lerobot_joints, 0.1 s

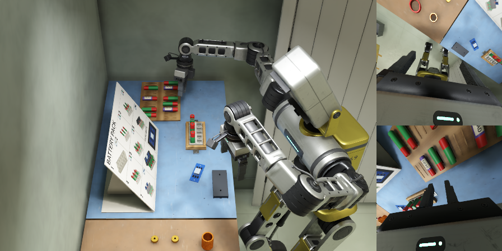R joints 109 107 -105 83 97 -88 17, 273 -610 93, 16 18 -97, -63 -74 -24, 27. L joints 126 19 -87 96 -54 100 -98, 341 23 335, 0 0 -100, 0 -100 0, 110. Torso joints 409. Base. Camera 831 918 1484, -26 -67 -70, -93 36 0
{"right_j1.pos": 108.8, "right_j2.pos": 107.5, "right_j3.pos": -104.7, "right_j4.pos": 82.9, "right_j5.pos": 97.1, "right_j6.pos": -88.3, "right_j7.pos": 17.0, "right_grip.pos": 25, "left_j1.pos": 125.8, "left_j2.pos": 18.8, "left_j3.pos": -86.8, "left_j4.pos": 96.0, "left_j5.pos": -54.2, "left_j6.pos": 100.0, "left_j7.pos": -98.4, "left_grip.pos": 100, "t1.pos": 408.5, "forward.pos": 0.0, "left.pos": 0.0, "turn_left.pos": 0.0}

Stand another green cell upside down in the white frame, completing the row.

{"right_j1.pos": 108.2, "right_j2.pos": 109.9, "right_j3.pos": -105.1, "right_j4.pos": 85.7, "right_j5.pos": 92.4, "right_j6.pos": -82.4, "right_j7.pos": 10.5, "right_grip.pos": 25, "left_j1.pos": 125.8, "left_j2.pos": 18.8, "left_j3.pos": -86.8, "left_j4.pos": 96.0, "left_j5.pos": -54.2, "left_j6.pos": 100.0, "left_j7.pos": -98.4, "left_grip.pos": 100, "t1.pos": 408.5, "forward.pos": 0.0, "left.pos": 0.0, "turn_left.pos": 0.0}
